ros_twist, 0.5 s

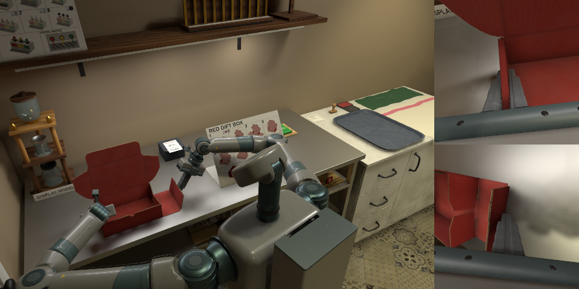R 651 -22 887, 9 55 -83, -13 -82 -56, 0. L 740 327 881, 74 -13 -66, -17 -99 0, 10. Base. Camera -422 518 1871, 69 -50 -52, -60 -80 -3

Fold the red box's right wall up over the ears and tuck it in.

right_twist: {linear: {x: 0.004, y: 0.025, z: 0.052}, angular: {x: -0.10, y: 0.02, z: 0.00}}
right_gripper: {position: 0.000}
left_twist: {linear: {x: 0.000, y: 0.001, z: -0.005}, angular: {x: 0.00, y: 0.00, z: 0.00}}
left_gripper: {position: 0.009}
cmd_vel: {linear: {x: 0.000, y: 0.000}, angular: {z: 0.000}}
